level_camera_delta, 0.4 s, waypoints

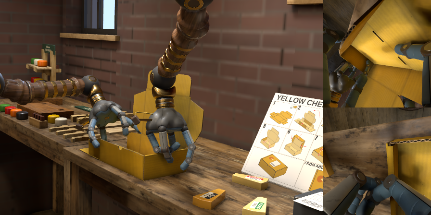R 39 405 1369, 10 95 -31, 26 28 93, 43, tips 0 19 153, -29 -1 110, 6 81 177, -44 0 179. L -137 388 1609, 50 62 -61, -38 79 49, 91, tips 0 63 177, 98 0 179, 0 -47 179, -105 -2 177. Base. Camera 452, 1 16 99, 100 -4 0

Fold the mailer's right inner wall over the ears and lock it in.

R505515491496501495484t501506493i505502503m496495501r500500500 L499507501499500501527t500527500i499499500m500500500r500500500 B500500500
